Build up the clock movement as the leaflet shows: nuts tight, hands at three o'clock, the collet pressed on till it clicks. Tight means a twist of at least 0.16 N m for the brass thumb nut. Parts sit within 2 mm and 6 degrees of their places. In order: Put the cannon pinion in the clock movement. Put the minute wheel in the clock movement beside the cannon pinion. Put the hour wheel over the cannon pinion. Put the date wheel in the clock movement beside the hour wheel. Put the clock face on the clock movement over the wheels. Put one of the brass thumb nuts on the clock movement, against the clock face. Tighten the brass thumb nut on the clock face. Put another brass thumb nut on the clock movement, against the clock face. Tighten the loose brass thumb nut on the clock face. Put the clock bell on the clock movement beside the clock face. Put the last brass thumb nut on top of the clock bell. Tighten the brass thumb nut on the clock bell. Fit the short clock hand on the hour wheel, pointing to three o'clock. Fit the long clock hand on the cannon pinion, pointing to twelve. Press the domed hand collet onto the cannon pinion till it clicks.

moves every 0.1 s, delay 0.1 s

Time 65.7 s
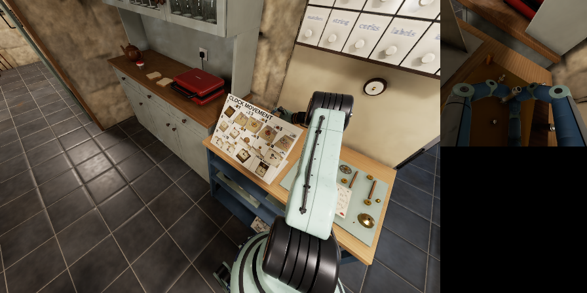C549 R576657442441555559570498571008t500484632i507507630m493507631e576570346

R500506501489500488500
R499506500489500489500
R499505500490500490500
R500504500491501491500
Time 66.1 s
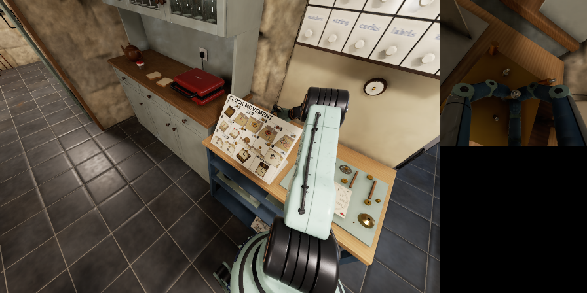C549 R576660442452573549570498572008t500484632i508506631m493507631e572568347

R500504500493501493500t500502499i501499501m499497498
R500503500495500495500
R501502500m499496499
R501502499499500499500i499499499
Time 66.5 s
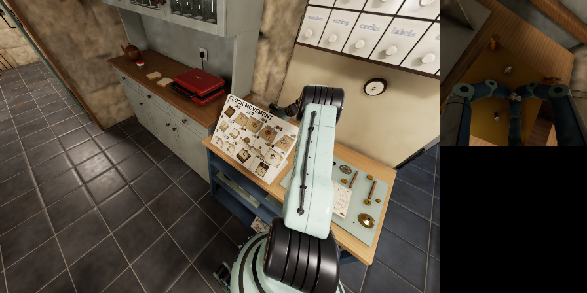C549 R576662442458580544570498572008t500484632i509505632m493507630e570568347

Rm498498501
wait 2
Rt500501500m499499500
Rt500499500i500500501m500500499
Rt500498500i502501500m498501500
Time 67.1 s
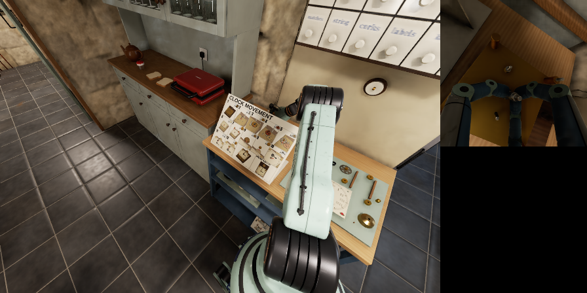C549 R576662442458580543570498571009t500484632i509505631m493507631e570568348

Rt500496500i504502500m496502500
Rt500493501i508505500m492504501
Rt500495500m491503502
Rt500499500i505503501
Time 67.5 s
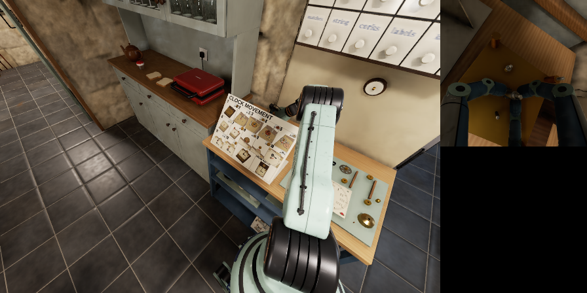C549 R576662442458580543570498571022t500477633i516509632m487510631e570568347

Rm495500501
R500494500
R500483500t500501500
R502476494498501499500
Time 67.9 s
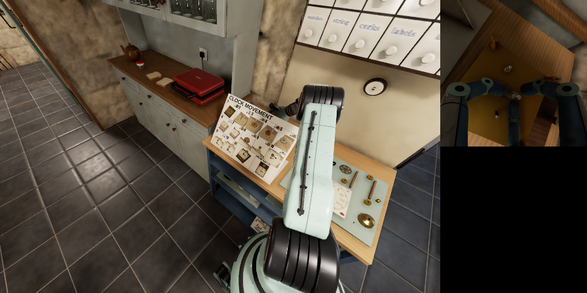C549 R576659442458580543570498571025t500479633i517510632m482510632e570566347

R507475483495503498500
R514481471492505498500
R520492460489507496500
R524499454487508495500
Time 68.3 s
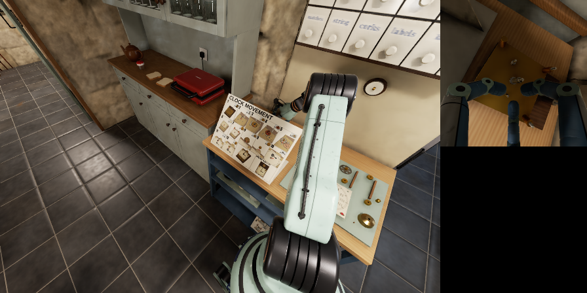C549 R582651430465586537575502566025t500479633i518510632m482510632e569553340

R526501455487509495500
R529502455487509494500
R531503455487509494500
R530504456488509494500
